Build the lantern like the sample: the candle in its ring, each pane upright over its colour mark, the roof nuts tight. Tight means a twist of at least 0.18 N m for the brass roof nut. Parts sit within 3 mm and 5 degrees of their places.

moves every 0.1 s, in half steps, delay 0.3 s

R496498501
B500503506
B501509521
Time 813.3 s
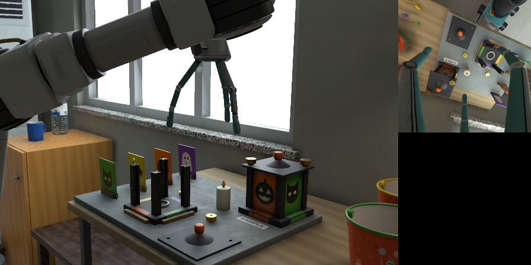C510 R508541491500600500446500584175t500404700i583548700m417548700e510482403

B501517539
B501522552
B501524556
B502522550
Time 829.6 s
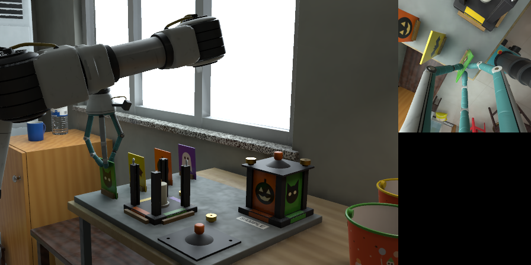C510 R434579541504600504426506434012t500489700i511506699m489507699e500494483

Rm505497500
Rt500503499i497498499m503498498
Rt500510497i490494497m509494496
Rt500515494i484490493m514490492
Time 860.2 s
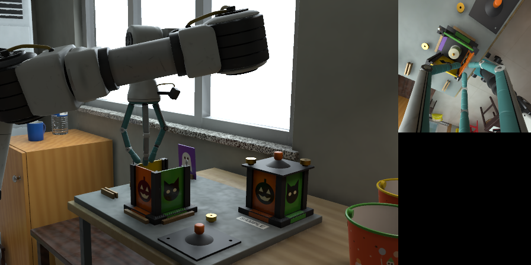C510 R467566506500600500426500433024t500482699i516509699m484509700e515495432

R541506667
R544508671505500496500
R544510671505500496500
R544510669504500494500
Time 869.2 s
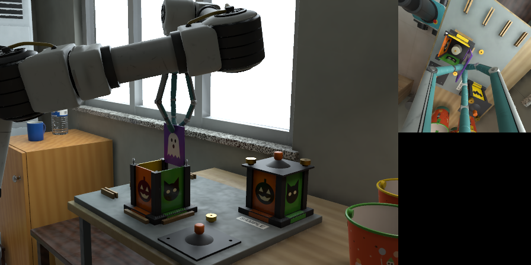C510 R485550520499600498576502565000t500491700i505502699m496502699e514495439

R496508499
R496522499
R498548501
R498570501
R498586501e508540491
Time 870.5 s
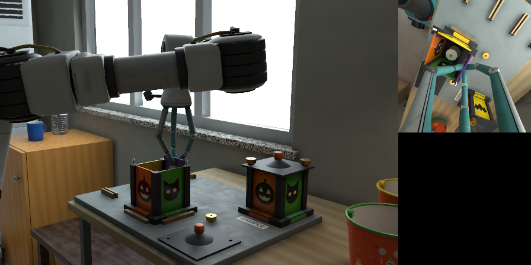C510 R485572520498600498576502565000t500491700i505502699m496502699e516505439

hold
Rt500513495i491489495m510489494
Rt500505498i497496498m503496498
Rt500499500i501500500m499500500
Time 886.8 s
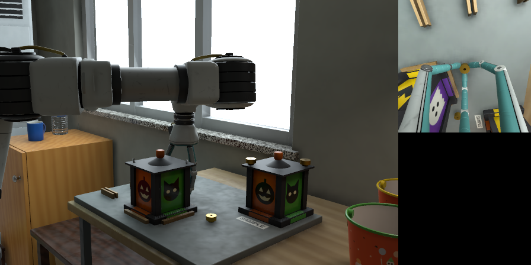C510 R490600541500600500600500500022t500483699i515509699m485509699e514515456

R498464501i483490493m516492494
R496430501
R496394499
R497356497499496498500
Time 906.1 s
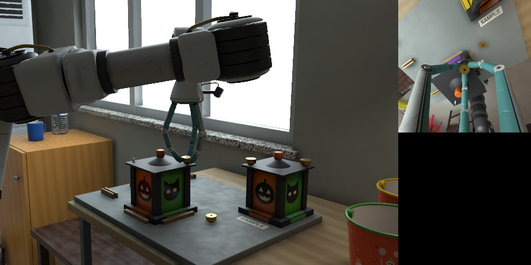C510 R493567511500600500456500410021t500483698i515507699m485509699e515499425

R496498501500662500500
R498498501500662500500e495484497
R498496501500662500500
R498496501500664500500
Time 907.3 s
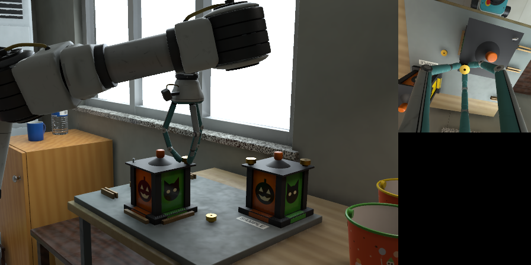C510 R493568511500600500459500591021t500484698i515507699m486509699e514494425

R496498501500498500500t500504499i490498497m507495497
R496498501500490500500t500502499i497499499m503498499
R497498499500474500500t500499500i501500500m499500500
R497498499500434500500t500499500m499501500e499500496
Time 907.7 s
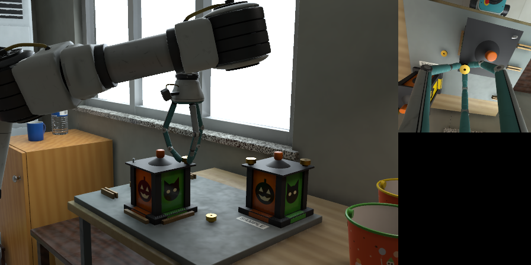C510 R493567511500600500461500592021t500483698i516507699m486509699e514494425

R497498499500394500500t500499500i501501500m499501500
R496496501500362500500t500498500i502501500m499502500
R496496501500346500500
R496498501499340498500
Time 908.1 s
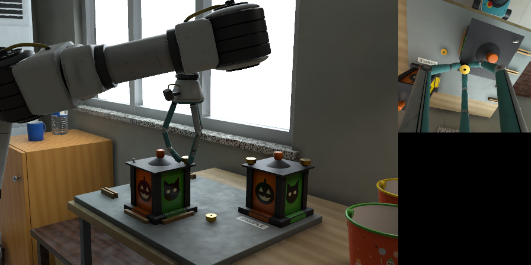C510 R493568511500600500449500586024t500482698i517508699m484509699e514494425

R497498499499338498500i501501500m498500500e503514497
R497498499500338500500t500498501i501502500
R497498499500338500500m498500500
R496498501500338500500t500498501e503514495
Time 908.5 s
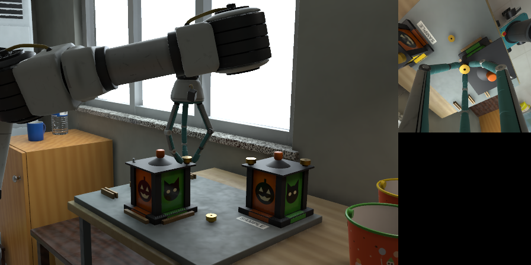C510 R493567511500600500403500525028t500480698i519509699m483511699e514496425

R496498501500338500500i500501500
R496496501500338500500t500499500m499500500
R496496499500338500500e502512493
R497498499500338500500
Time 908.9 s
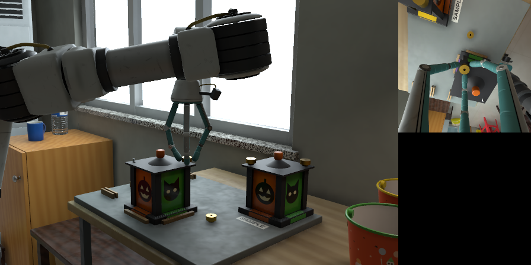C510 R493568511500600500419500442031t500478699i520510699m481511699e515498426

R497498499500338500500
R498498501500338500500e502512493
R498498501500338500500
R498498501500338500500
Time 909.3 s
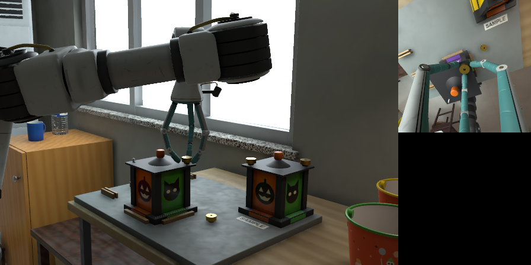C510 R493567511500600500482500402033t500477699i520511699m480511699e515499426

R496498499500338500500
R496498501500338500500e501510497
R496498499500338500500
R498496501500338500500
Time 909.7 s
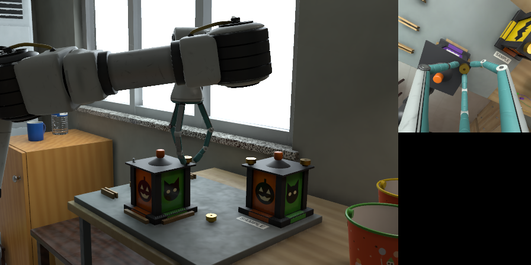C510 R493567511500600500564500423033t500477699i520511699m480511699e515501426

R497496499500338500500
R497498499500338500500e501510496
R497498499500338500500
R496498501500338500500
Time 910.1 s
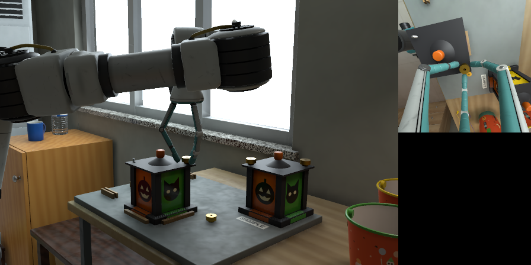C510 R493567511500600500599500512033t500477699i520511699m480511699e516503426

R496498501500346500500e501508496
R496498501500388500500
R498496501500434500500
hold
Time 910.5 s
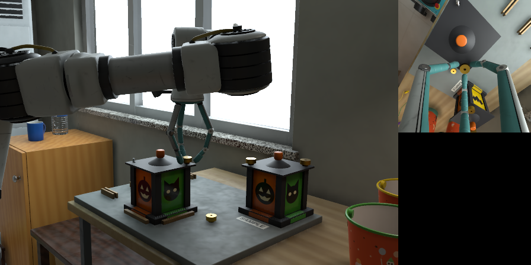C510 R493567511500600500563500578033t500477699i520511699m480511699e516504426

R498498501
hold
hold
R496498499499506498500t500502500i498499500m502499500
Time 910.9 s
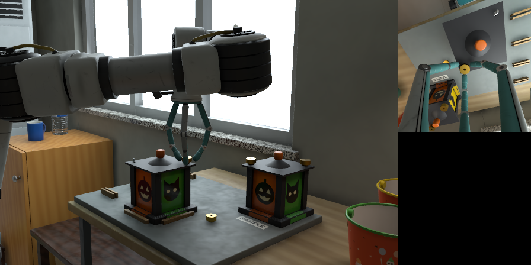C510 R493567511500600500508500600033t500477699i520511699m480511699e516505426

R496498499500520500500t500505500i496498500m504498500
R496498499500560500500
R498498501500604500500t500504500i496498500m503498500
R498498501500638500500t500503499i496498499m503498499e499496496
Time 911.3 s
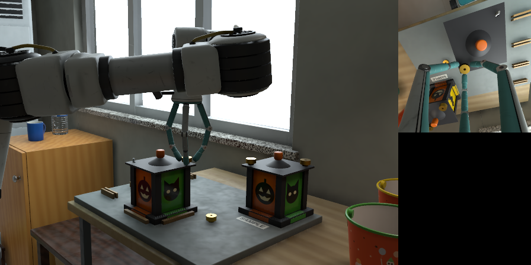C510 R493568511500600500508500600032t500478699i519511699m481511699e516505426

R498498501500654500500t500507498i491495497m508495497
R498496501500660500500t500509497i487494495m511493496
R496496499500662500500i489494496e498492494
R496496499500662500500m509493497
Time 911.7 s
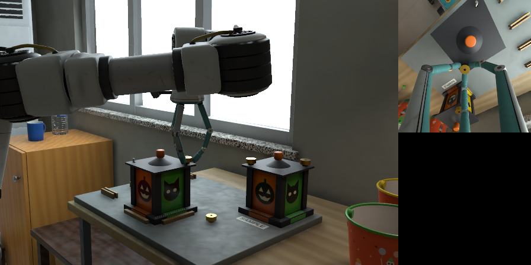C510 R493568511500600500541500591024t500482699i517509700m484509699e516505426

R496496499500662500500e498488492
R496496499500664500500m508492497
R496496501500664500500
R496496501500664500500e498490494
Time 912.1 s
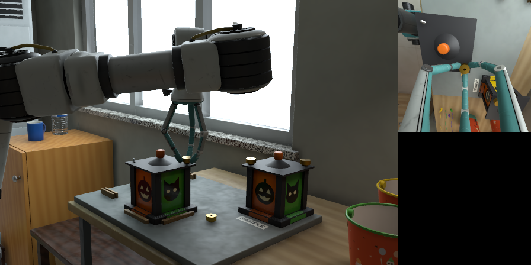C510 R493568511500600500598500518021t500483699i515508699m486509699e516503426

R498496501500664500500
R498496501499662498500
R498496501499662498500e498488494
R498498501499662498500
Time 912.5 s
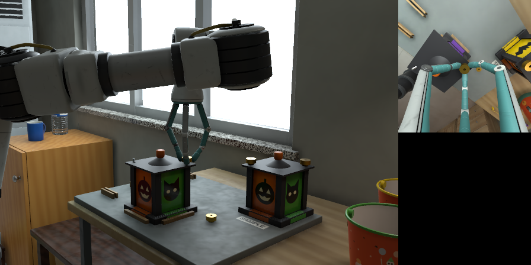C510 R493568511500600500576500435021t500483699i515508699m486509699e515502426

R497496499500664500500
R498496501500664500500e498490494
R498496501500664500500
R498496501500664500500
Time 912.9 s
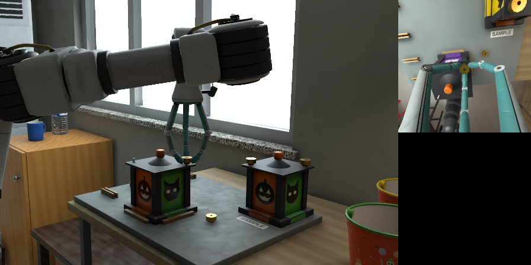C510 R493568511500600500498500400021t500483699i515508699m485509699e515499426

R496498499500664500500t500509497i489492496m511490495
R497498499500664500500t500508497i491493496m509491496
R497496499500664500500t500509497i489492496m511490495
R498496501500664500500t500508498i491493497m509492497e494482496
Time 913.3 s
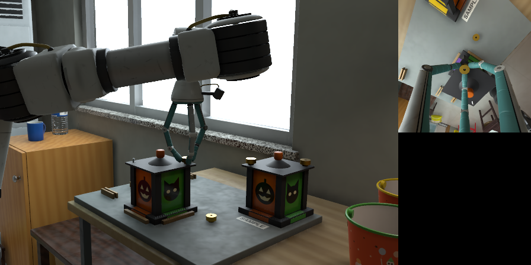C510 R493568511500600500421500438021t500483699i515508699m485509699e515498425

R498496501500662500500i490493496m509491496
R498496501500662500500
R497496499500654500500t500510497i487492495m511490495e495486497
R497498499498614501500t500512496i486491494m512489494
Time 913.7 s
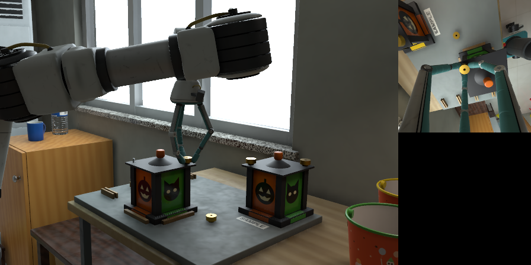C510 R493568511500600500402500522021t500483699i515508699m485509699e515497425

R497496499500568500500i485491494m513488494
hold
Rt500508498i491494497m507491497
hold
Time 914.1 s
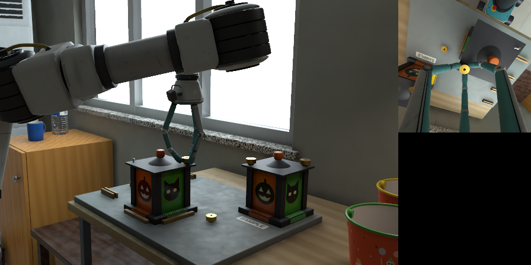C510 R493568511500600500449500586021t500483699i515508699m486509699e514494425

hold
R496496499500490500500t500506498i493495497m506493497
R497496499500474500500t500502499i498498499m502498499
R497496499500434500500t500499500i501500500m500501500
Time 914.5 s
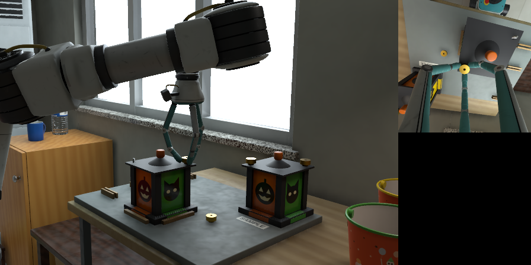C510 R493568511500600500461500592021t500483699i515508699m486509699e514494425

R498496501499392498500t500499500i501500500m499501500e502508499
R498498501499360498500t500498500i502500500m499501500
R496498501499346498500t500498500i502500500m498501500
R496500501500340500500t500498500i502501500m498501500
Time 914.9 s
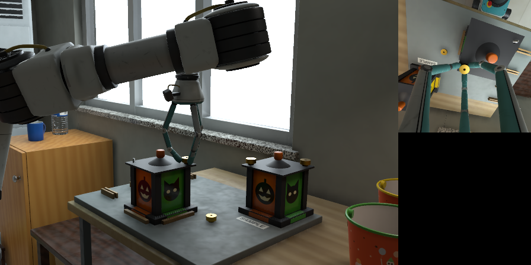C510 R493568511500600500454499589023t500482699i515509699m484508699e514494425

R496498499500340500500t500498500m498501500e501514497
R497498499500338500500i501502500m498501500
R496496499500338500500t500499500
R496498501500338500500i501501500
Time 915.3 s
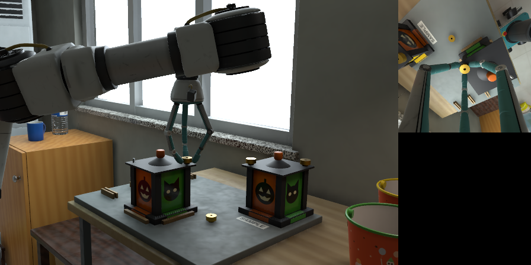C510 R493568511500600500407500536027t500480699i518509699m483510699e514496425

R498498501500338500500t500499500e502510499
R498498501499338498500
R496498499500338500500
R496498499500338500500
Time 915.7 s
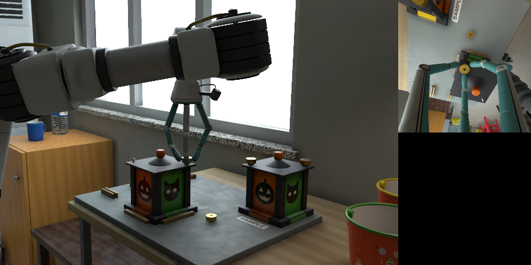C510 R493568511499600500419500442032t500478699i519511699m481511699e515498425

R498498501500338500500e503516495
R498498501502338499500
R497498499502338499500
R496498499500338500500e501510497
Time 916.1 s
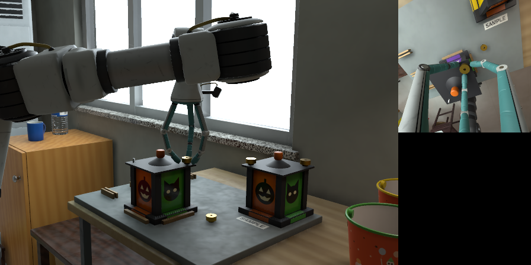C510 R493568511500600499493499400033t500477699i520511699m481511699e515500426

R496496501500338500500
R496498501500338500500
R498496501500338500500e501512497
R497498499500338500500
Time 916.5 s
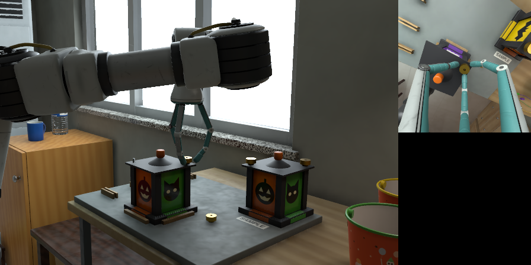C510 R493568511500600500572500431033t500477699i520511699m481511699e515502426

R497496499500338500500e501510496
R496498499500338500500
R496498501500338500500e501506496
R496498501500338500500
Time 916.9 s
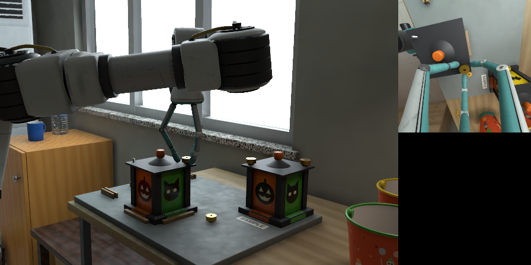C510 R493568511500600500600500500033t500477699i520511699m481511699e516503426

R498498501500346500500
R498498501500386500500
R497498499500434500500
hold
